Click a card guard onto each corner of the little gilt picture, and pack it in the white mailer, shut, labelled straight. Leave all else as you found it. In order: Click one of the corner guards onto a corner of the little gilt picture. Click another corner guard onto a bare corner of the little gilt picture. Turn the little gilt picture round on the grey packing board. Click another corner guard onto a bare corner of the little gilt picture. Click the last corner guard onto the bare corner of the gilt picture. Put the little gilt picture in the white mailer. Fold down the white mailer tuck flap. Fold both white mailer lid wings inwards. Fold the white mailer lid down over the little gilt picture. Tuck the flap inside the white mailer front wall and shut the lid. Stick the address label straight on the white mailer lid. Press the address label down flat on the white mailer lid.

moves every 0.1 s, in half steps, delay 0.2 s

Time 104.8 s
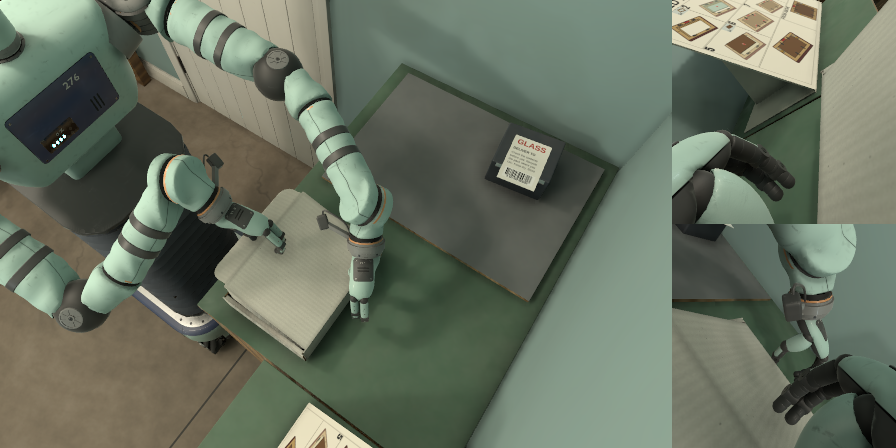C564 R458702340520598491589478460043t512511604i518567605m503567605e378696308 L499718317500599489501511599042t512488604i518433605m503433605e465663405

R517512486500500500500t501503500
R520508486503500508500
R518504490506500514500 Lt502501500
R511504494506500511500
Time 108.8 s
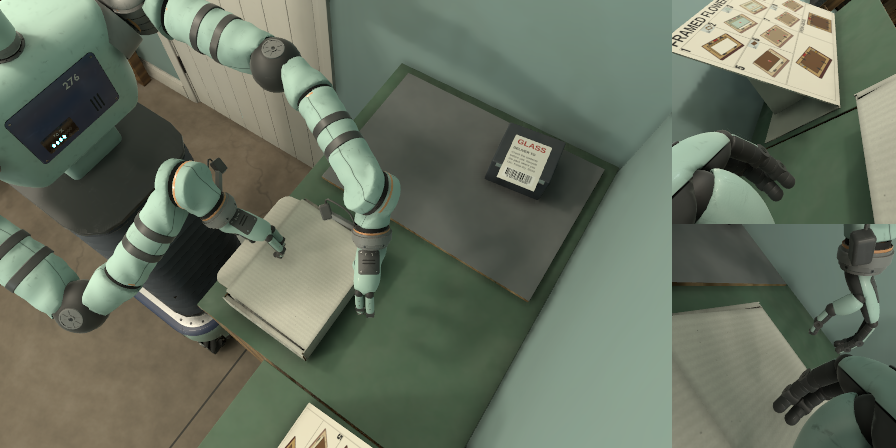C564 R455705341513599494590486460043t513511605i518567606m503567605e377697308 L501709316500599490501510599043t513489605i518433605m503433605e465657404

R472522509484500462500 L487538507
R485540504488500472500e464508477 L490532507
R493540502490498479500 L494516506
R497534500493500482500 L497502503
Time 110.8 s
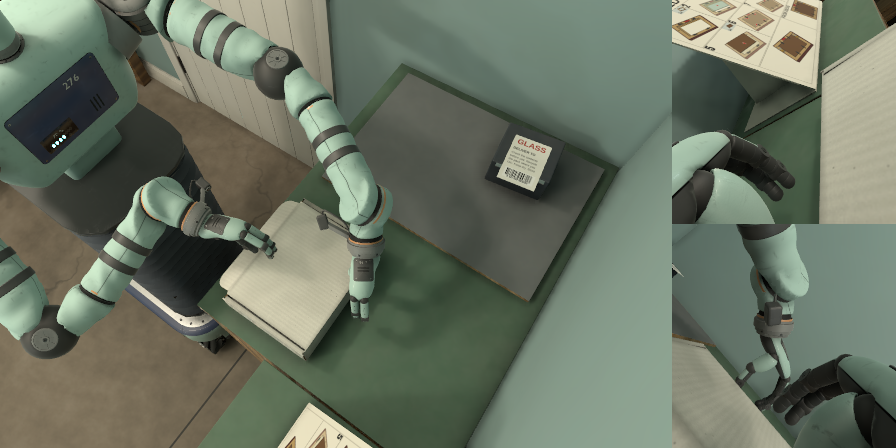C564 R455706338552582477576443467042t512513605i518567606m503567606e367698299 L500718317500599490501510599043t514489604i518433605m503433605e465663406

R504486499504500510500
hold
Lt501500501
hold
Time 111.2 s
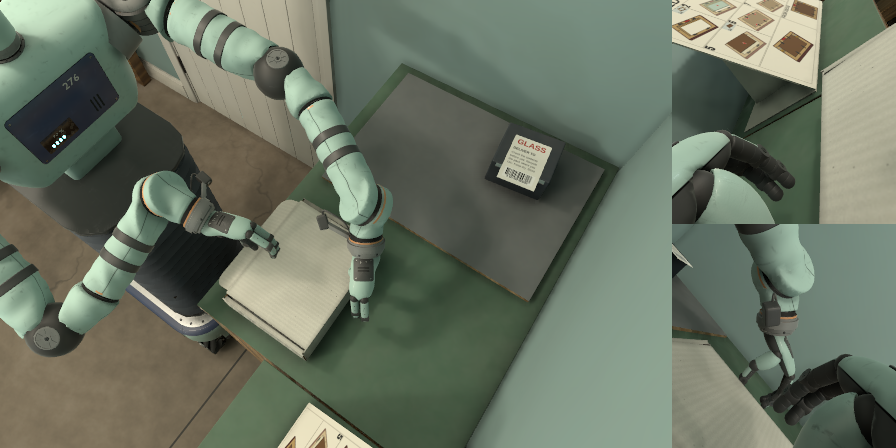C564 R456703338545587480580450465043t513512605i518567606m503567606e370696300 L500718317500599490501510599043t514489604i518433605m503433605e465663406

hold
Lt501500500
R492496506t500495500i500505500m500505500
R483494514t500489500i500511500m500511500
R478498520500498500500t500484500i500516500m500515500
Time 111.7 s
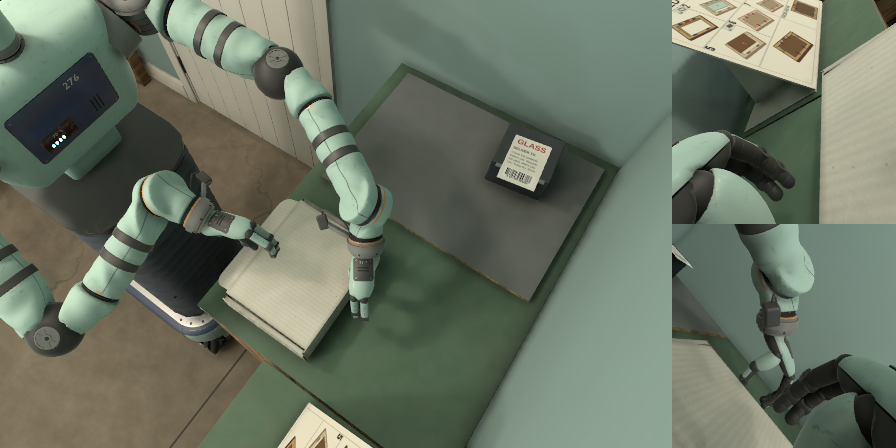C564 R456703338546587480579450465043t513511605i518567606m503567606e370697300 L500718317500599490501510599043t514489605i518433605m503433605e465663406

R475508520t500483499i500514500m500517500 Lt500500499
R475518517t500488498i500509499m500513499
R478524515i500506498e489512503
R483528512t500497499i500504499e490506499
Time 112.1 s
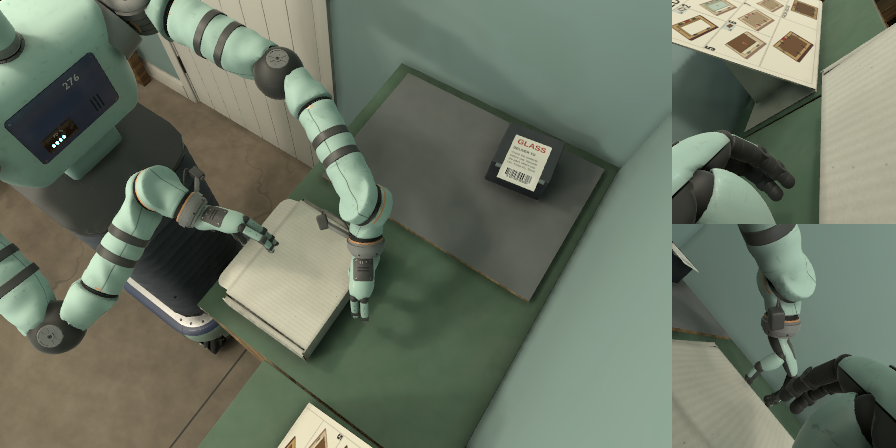C564 R451705342546587481580450466079t513494604i518585606m503585606e368701302 L500718317500599490501510599043t513488604i518433605m503433605e465663406

R490532507e490506499
R494532503e491504497 Lt500501501
R500528500e493500496
R506522497e499496496
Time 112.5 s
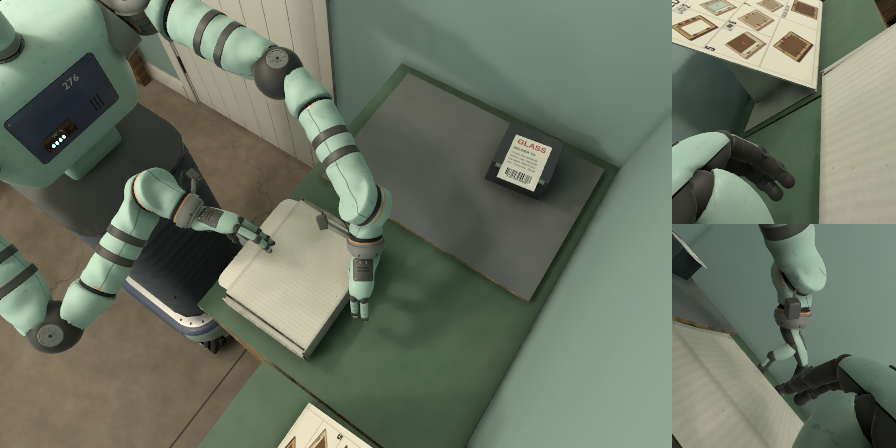C564 R448712344546587480580450466080t513489603i518590604m503590605e365702302 L499719317500599490501510599043t513488604i518433605m503433605e465663406

R507514493
R507506493
R510500493
R510498493
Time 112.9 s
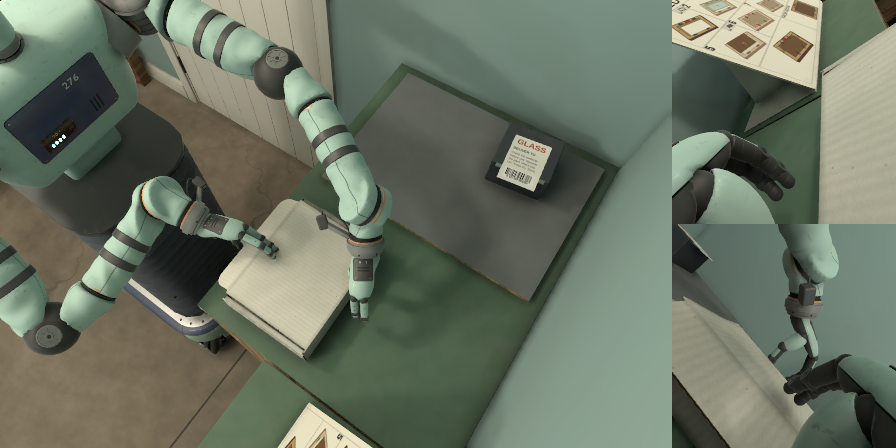C564 R450717343546587481580450466080t513489603i518589604m503590605e365702301 L500718317500599490501510599043t513489605i518433605m503433605e465663406

R508498494 Lt500499500
R506494494
R506486494 Lt500499499
R507482496t500502501
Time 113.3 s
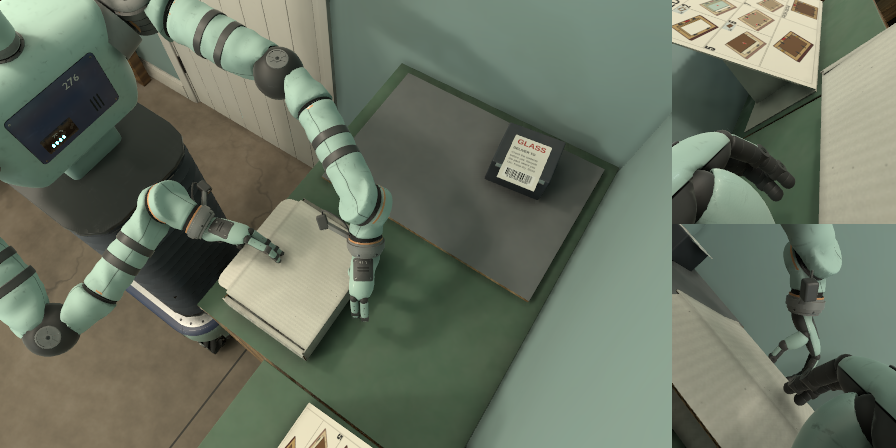C564 R452717341546587481580450466080t513488603i518589604m503590605e366701300 L500718317500599490501510599043t513489605i518433605m503433605e465663406

R508480494t500503501
R510478493t500505502 Lt501501500
R513476490 Lt502502500
R515476490t500507502e514480491
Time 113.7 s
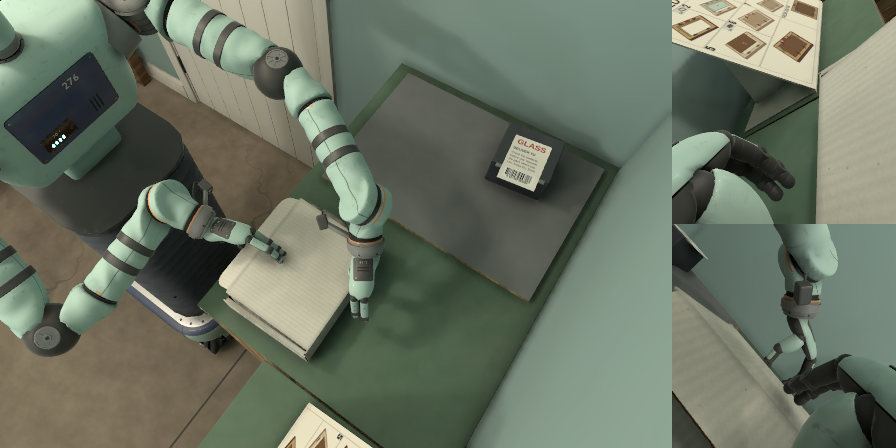C564 R454713340546587481580451466080t513485602i518589604m503590605e367699300 L500718317500599489501511599041t511487604i518433605m503433605e465663406

R517476488t500508502e515476490 Lt504503501
R514480488t500508503 Lt505503501
Rt500508503
Rt500508503 Lt506503501
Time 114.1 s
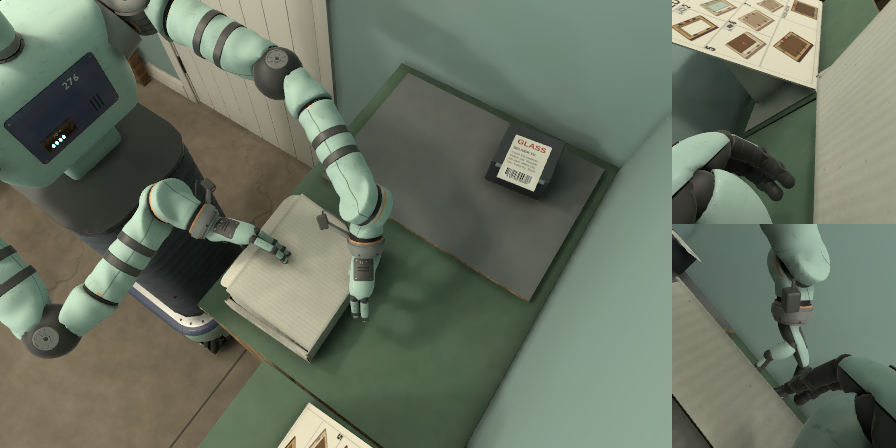C564 R457709338545587481580451466080t513487602i518589604m503590605e369695298 L500718317500599489501511599042t510487604i518433605m503433605e465663406

Rt500509503 Lt507503501
Rt500510503
Lt508504500
hold
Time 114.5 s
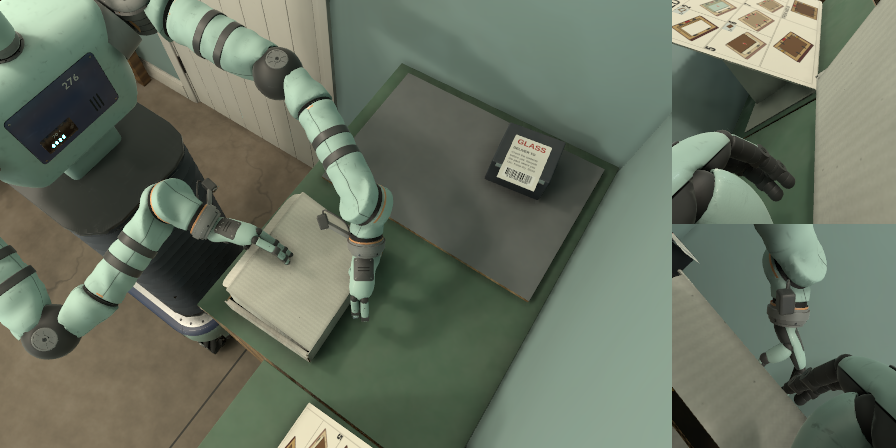C564 R457708337546587481580451466080t512488603i518589604m503590605e370695298 L500718317500599489501511599042t510488605i518433605m503433605e465663405

Rt501508502 Lt509504500
Lt509504500
hold
R503494500500500500500t500505501i500495501m500493500 Lt510504500
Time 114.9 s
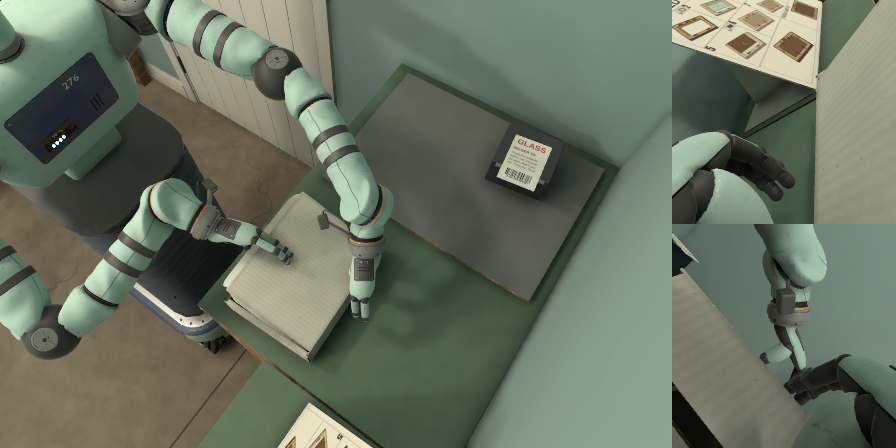C564 R457708337546587481580451466080t512491604i518589604m503590605e370695298 L500718317500599489501511599042t511488604i518433605m503433605e465663405

R504488499501496504500t500503501i500489501m500488500
R508486494503496508500i500488501m500487501
R514490491504498510500t500511502i500496501m500499500
R517496491504500513500t500530504i500490503m501498501
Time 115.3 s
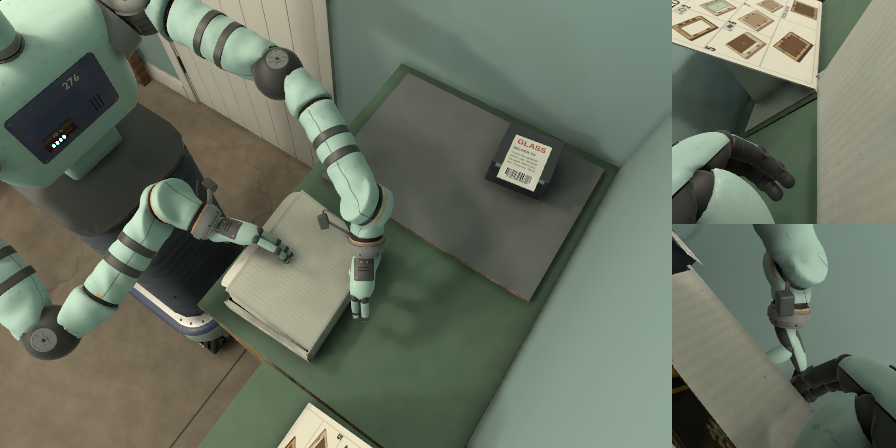C564 R458707337543589483582454467080t513488603i518583605m503582605e371693298 L500718317500599489501511599043t513489604i518433605m503433605e465663406

R517504491506500517500t500528504i500492503m501499501
R515504493506500517500t500521503i500488503m500495501
R513504496507500515500t499513501i500484503m500491501
R511506497507500515500i500483503
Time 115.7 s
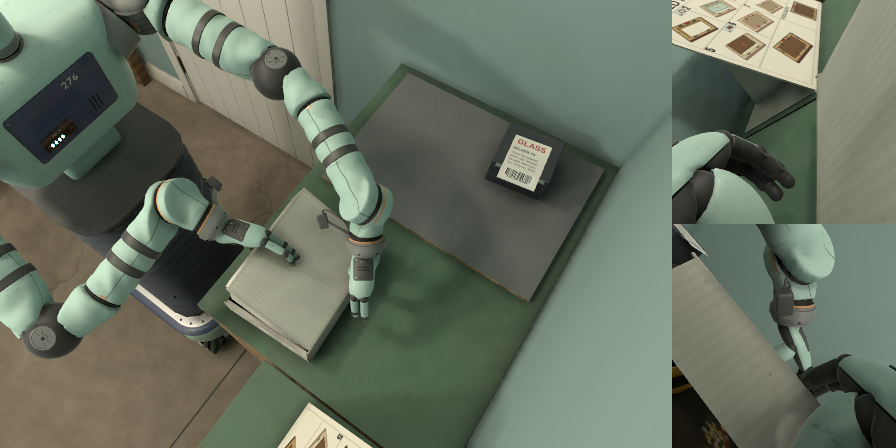C564 R461705335536592485585461466075t513499605i518588605m503586605e374691298 L500718317500599489502511599043t512489604i518433605m503433605e465663405

R508506497 Lt509503500
R506506497503500511500t499511501i500488502m501495501
R506506497
R504504499504498510500
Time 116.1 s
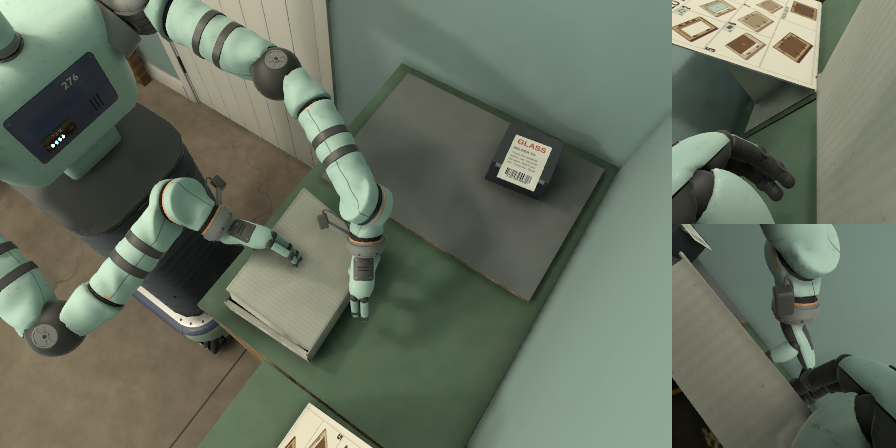C564 R462705335532594487587465465070t513499605i517582606m503581605e375690298 L500718317500599489502511599043t512488604i518433605m503433605e465663405

R503502500504498510500
R501500501
R500500503
R499500504
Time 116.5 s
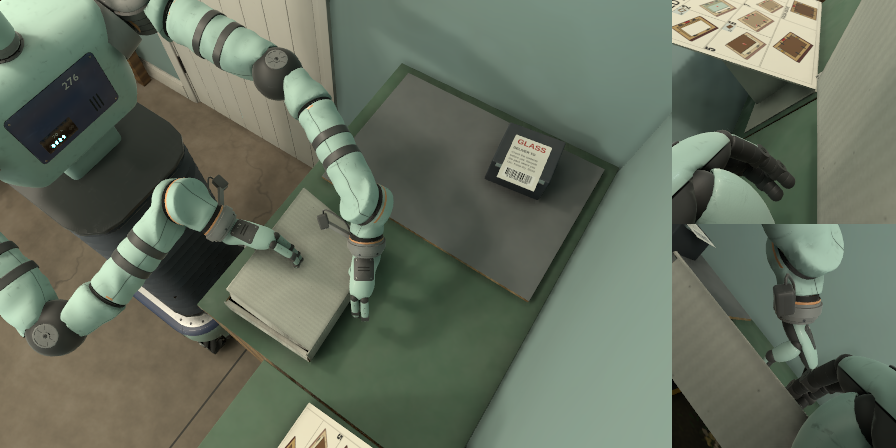C564 R463705335530595488588468465067t513500605i517581606m503580605e376689298 L500718317500599490501510599043t513489604i518433605m503433605e465663405

R500498506
hold
Lt507502500
Ri501492501m500499500
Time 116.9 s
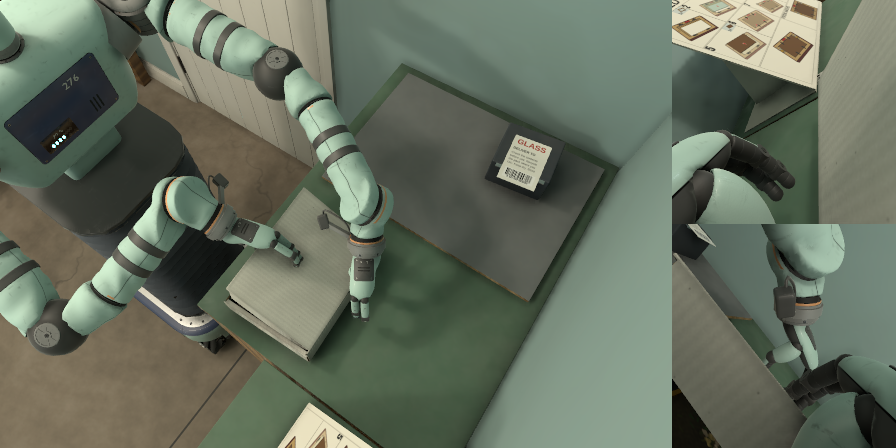C564 R463704335529595488588469465066t512501605i517580606m503579606e376689299 L500718317500599490501510599044t514489604i518433605m503433605e465663405

Lt506502500
hold
R500502503503500508500t500505501i501496501 Lt506501500
R500504503504500513500t500499500i500500501m501500500e513486501
R501508504506498517500m501500500 Lt505501500
R501508504507498518500t500502500m500499500
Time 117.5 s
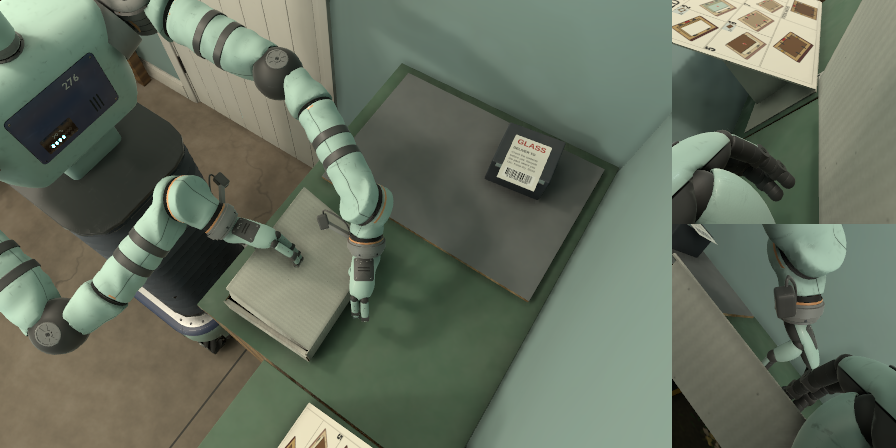C564 R463704335526596490589472464070t512499605i517582606m503580605e377687299 L500718317500599490501510599044t514489604i518433605m503433605e465663406

R500506503507498518500
R500506503506498517500t500504501i501501500m500499500
R501506501506498517500t500508501i501499500m500498500
R500506503506498517500 Lt504501500
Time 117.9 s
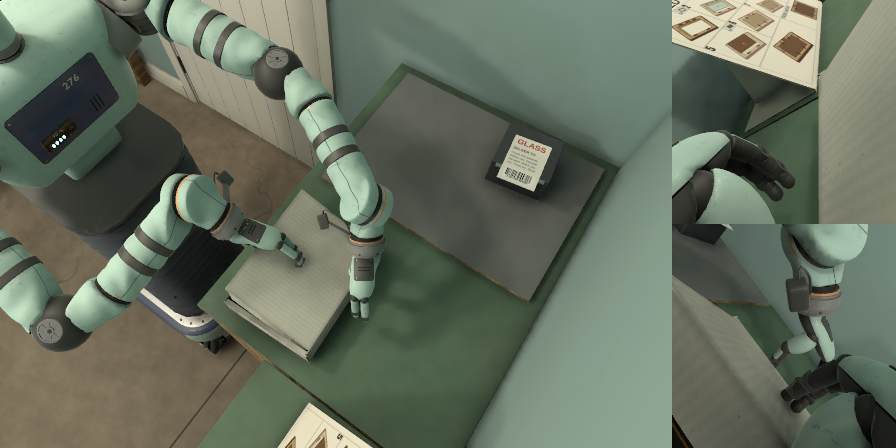C564 R463706336515599494592484464075t513494604i516583606m503581605e380686300 L500718317500599490501510599043t514489604i518433605m503433605e465663406

R499504501504500513500t499510502i501497501
R500504500503500508500t499511502m501497501
Rt499508502i501498501
Rt499510502i501497501
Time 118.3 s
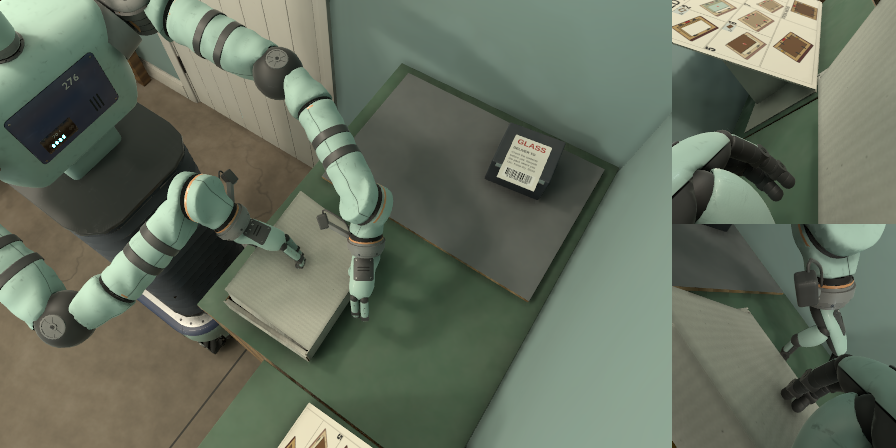C564 R463706336507600497593492464076t514494604i517583606m503581604e382684301 L500718317500599489501511599043t513488604i518433605m503433605e465663406

Rt499514502i500495501m501495501
Rt499517502i500493501
R499500501501498499500t499518502m500494500
R494494503498498490500t499518502i500492501
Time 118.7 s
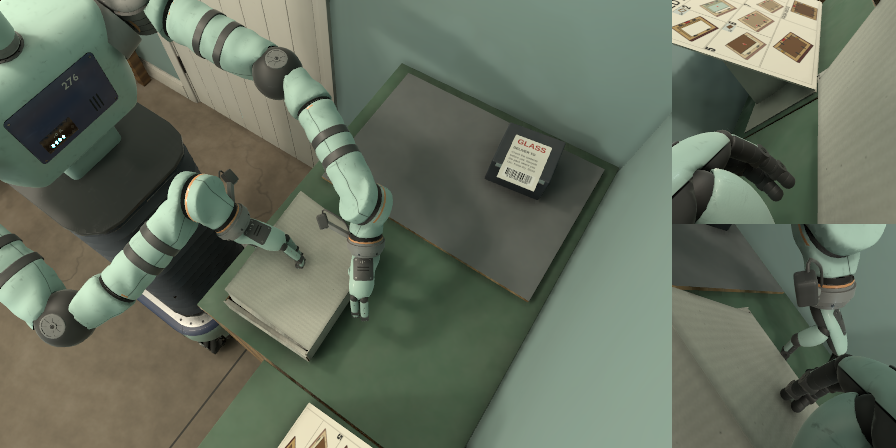C564 R463706336507600497593492464075t514494604i517582606m503581605e382684301 L500718317500599489501511599043t513488604i518433605m503433605e465663405

R492490503494498486500t499518502 Lt504501501
R490490502493500485500t500519501i500492501m500495500
R493494502494500483500t500519500i500493500m500496500
R494496500494500483500t500518499i500494500m500496500
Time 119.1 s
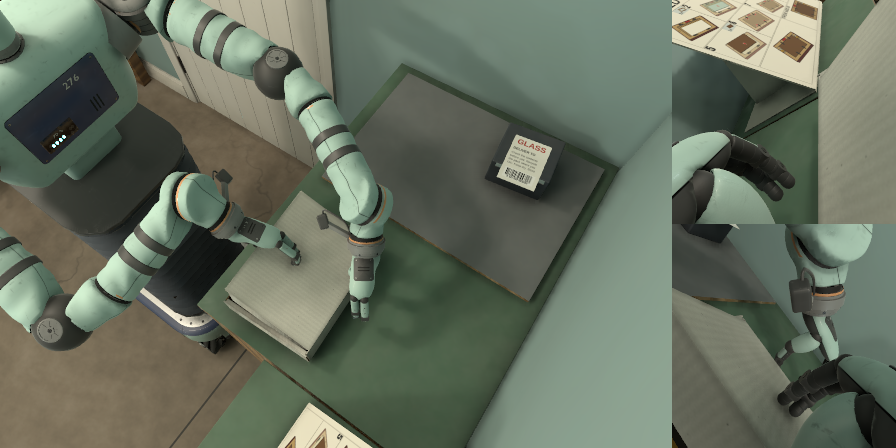C564 R462705336517598493592482465061t514502606i517575607m503575605e379686300 L500718317500599490501510599043t513489605i518433605m503433605e465663406

R494496500494500486500t501518499i500494500m500496500
R494498500496500487500t501518498i500493499m500496500
R497498500496500487500t501518497i500491498m500495499 Lt503500500
R497498500494500489500t501519496i500490498m500494499
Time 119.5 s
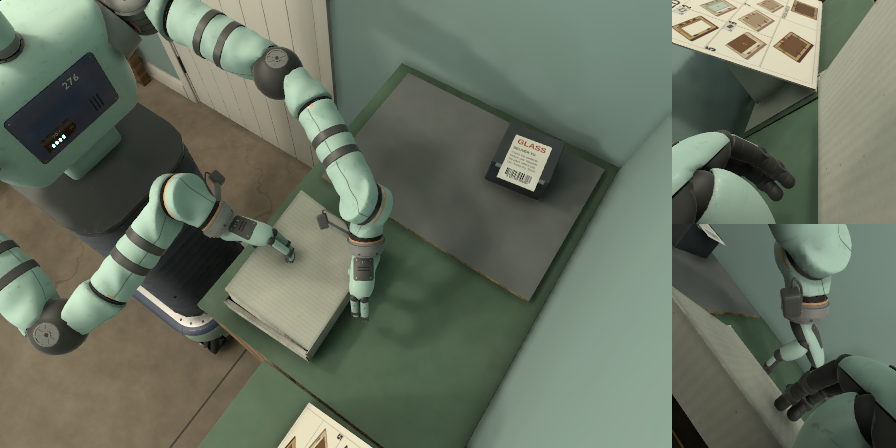C564 R461704337528595490589470466047t513510606i517569607m503570605e376689298 L500718317500599489501511599043t513489605i518433605m503433605e465663406

R497498500497500492500t502525493i500484496m500488498 Lt503500499
R497500500498500493500t502524493i500484496m500487498
R500500500499500499500t501515497i500489498m500490500
R501500499502500507500t501506499i501494499m500494500
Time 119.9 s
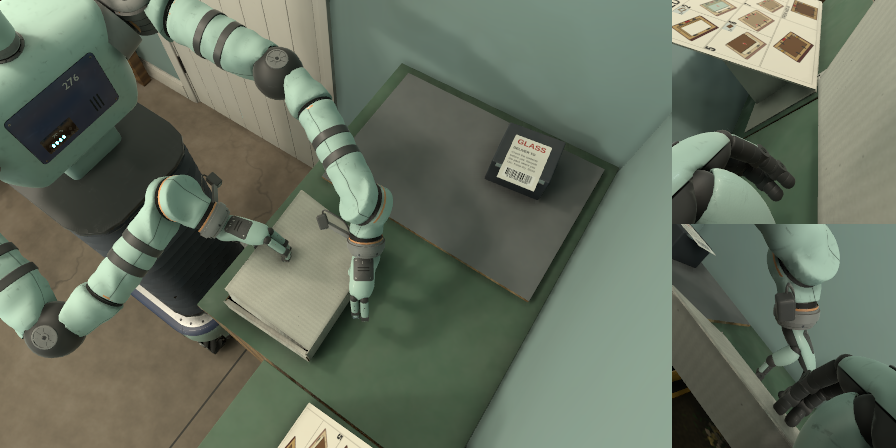C564 R461704336535593487587463467029t513521603i517563605m503563604e374690298 L500718317500599490501510599043t514488604i518433605m503433605e465663406

R500500500503500508500t502500500i501499500m500497500 Lt501501500
Rt502499500i500501500m500498500
Rt500501500i500502501m500499501 Lt501502500
Rt500502500i500503501m500500501
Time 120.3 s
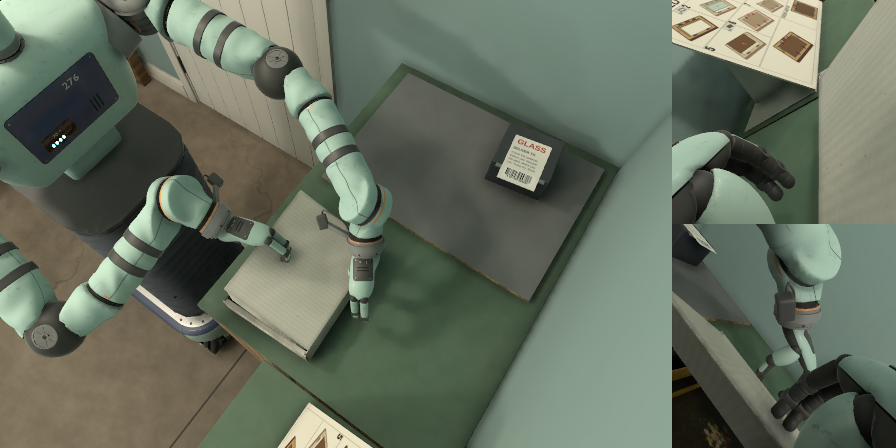C564 R461704336532594488588466466031t513517604i517561605m503561604e375689298 L500718317500599489501511599042t514488604i518433605m503433605e465663406

Rt499502500 Lt500502501
R500502500i500502500
Rt499503500i500502500m500500501
Lt500501500
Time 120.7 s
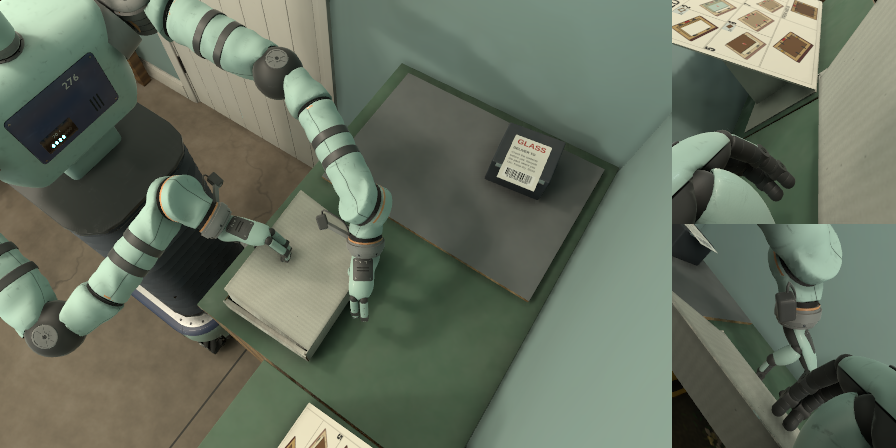C564 R461704336532594488588466466037t513513605i517564605m503561604e375689298 L499718317500599489501511599043t513489605i518433605m503433605e465663406

Rt499503500
hold
Rt499504499i500501500
hold
